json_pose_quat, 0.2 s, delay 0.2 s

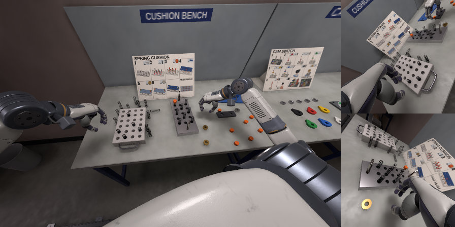R 443 -409 96, 1 0 -100, 79 61 1, 30, tips 14 24 124, 23 69 126, 6 69 125, -10 40 66, -22 39 59. L 493 127 193, 0 0 -100, -70 72 0, 25, tips 15 -27 124, 24 -67 125, 6 -67 126, -10 -40 66, -21 -39 59. Base. Camera 120 -32 587, 59 -27 -76, -41 -91 0
{"right": {"position": [0.443, -0.409, 0.096], "rotation": [0.002, 0.441, 0.898, 0.002], "gripper": 0.030, "thumb": [0.014, 0.024, 0.124], "index": [0.023, 0.069, 0.126], "middle": [0.006, 0.069, 0.125], "ring": [-0.010, 0.040, 0.066], "little": [-0.022, 0.039, 0.059]}, "left": {"position": [0.493, 0.127, 0.193], "rotation": [0.002, 0.375, -0.927, 0.001], "gripper": 0.025, "thumb": [0.015, -0.027, 0.124], "index": [0.024, -0.067, 0.125], "middle": [0.006, -0.067, 0.126], "ring": [-0.010, -0.040, 0.066], "little": [-0.021, -0.039, 0.059]}, "base": [0.000, 0.000, 0.000]}

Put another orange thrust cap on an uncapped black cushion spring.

{"right": {"position": [0.354, -0.474, 0.067], "rotation": [-0.001, 0.440, 0.898, 0.000], "gripper": 0.031, "middle": [0.006, 0.070, 0.126], "ring": [-0.010, 0.040, 0.065], "little": [-0.021, 0.039, 0.059]}, "left": {"position": [0.493, 0.127, 0.192], "gripper": 0.026}}
